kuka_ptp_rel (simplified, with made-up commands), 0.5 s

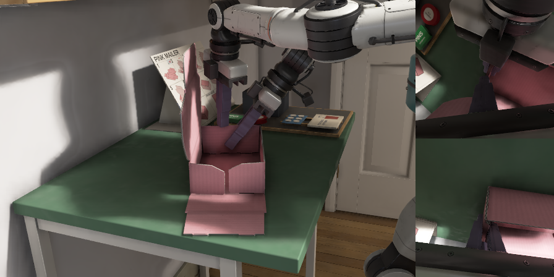R joints 69 33 -91 111 -149 80 -95, 533 -105 833, 62 -1 -79, 1 100 0, 10. L joints 81 -7 -78 51 -102 82 -92, 551 -103 889, 7 -20 -98, -51 83 -21, 0. Torso joints 342. Camera 481 903 1200, 10 -94 -33, -99 -9 -5

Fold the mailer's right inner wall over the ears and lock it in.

R: PTP_REL {A1 0.05, A2 -0.07, A3 0.03, A4 -0.25, A5 0.19, A6 -0.12, A7 -0.15}
R: GRIP(9.3)
L: PTP_REL {A1 -0.95, A2 -0.33, A3 -0.50, A4 -1.08, A5 -0.30, A6 -1.06, A7 -0.71}
L: GRIP(0.3)
